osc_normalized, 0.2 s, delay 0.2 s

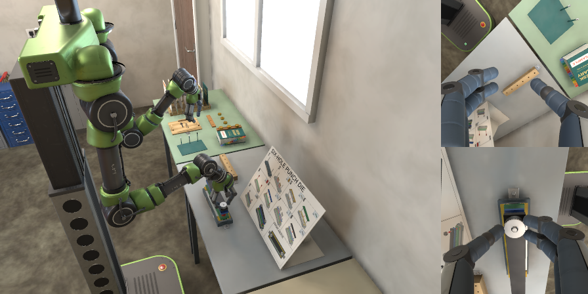R 443 -143 931, -1 0 -100, -100 -4 1, 25, tips 0 -22 146, 12 20 147, -12 19 147. L 445 278 1122, -1 0 -100, 72 70 0, 44, tips 0 31 145, 12 -30 147, -12 -30 146. Base. Camera 131 -1116 1935, 25 78 -57, 95 -32 -2

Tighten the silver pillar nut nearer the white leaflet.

[0.000, -0.001, 0.002, 0.005, -0.004, -0.062, 0.92, 0.000, 0.100, -0.056, 0.000, -0.076, -0.032, 0.000, -0.077, -0.036, 0.000, 0.000, 0.000, 0.000, 0.000, 0.000, 0.31, 0.000, 0.000, 0.000, 0.000, 0.000, 0.000, 0.000, 0.000, 0.000, 0.000, 0.000, 0.000]
